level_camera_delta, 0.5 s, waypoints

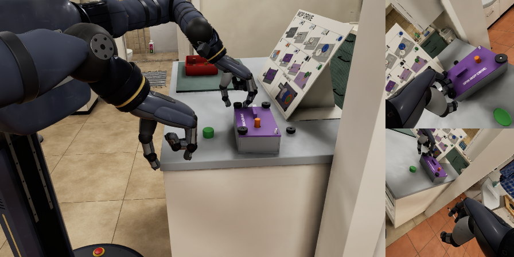R -47 280 449, 0 100 0, 90 0 43, 27, tips 15 17 124, 15 75 125, 6 43 74, -10 41 66, -21 39 59. L 112 336 820, 0 100 -1, -99 0 10, 32, tips 15 -23 124, 24 -70 125, 6 -71 125, -10 -40 66, -21 -39 59. Base. Camera 1286, -2 45 89, 100 4 0

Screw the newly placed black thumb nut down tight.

R500500500500500500499t500500500i500500500m500500500l500499499 L502501498501378501499t500500500i500500500m500500500r500500500l500500500 B500500500
